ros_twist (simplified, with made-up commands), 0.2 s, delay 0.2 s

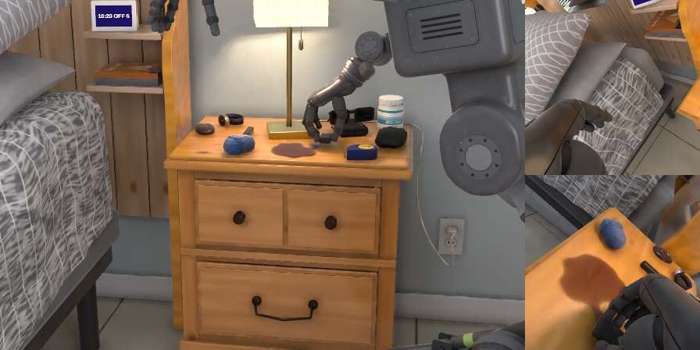R 505 -426 24, 0 0 -100, 89 45 0, 23, tips 16 26 124, 21 66 125, 4 64 126, -12 66 121, -28 62 109. L 599 -58 307, 0 0 -100, -100 0 0, 96, tips 15 12 123, 21 -106 124, 4 -106 125, -13 -107 122, -28 -104 102. Camera -396 1256 549, 51 -80 -31, -84 -53 0

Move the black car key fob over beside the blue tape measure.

right_twist: {linear: {x: -0.089, y: -0.010, z: 0.001}, angular: {x: 0.00, y: 0.00, z: 0.00}}
right_gripper: {position: 0.009}
right_thumb: {thumb_x: -0.008, thumb_y: 0.001, thumb_z: 0.003}
right_index: {index_x: 0.000, index_y: 0.000, index_z: 0.000}
right_middle: {middle_x: 0.000, middle_y: 0.000, middle_z: 0.000}
right_ring: {ring_x: 0.000, ring_y: 0.000, ring_z: 0.000}
right_little: {little_x: 0.000, little_y: 0.000, little_z: 0.000}
left_twist: {linear: {x: 0.000, y: 0.000, z: 0.000}, angular: {x: 0.00, y: 0.00, z: 0.00}}
left_gripper: {position: 0.096}
left_thumb: {thumb_x: 0.000, thumb_y: 0.000, thumb_z: 0.000}
left_index: {index_x: 0.000, index_y: 0.000, index_z: 0.000}
left_middle: {middle_x: 0.000, middle_y: 0.000, middle_z: 0.000}
left_ring: {ring_x: 0.000, ring_y: 0.000, ring_z: 0.000}
left_little: {little_x: 0.000, little_y: 0.000, little_z: 0.000}
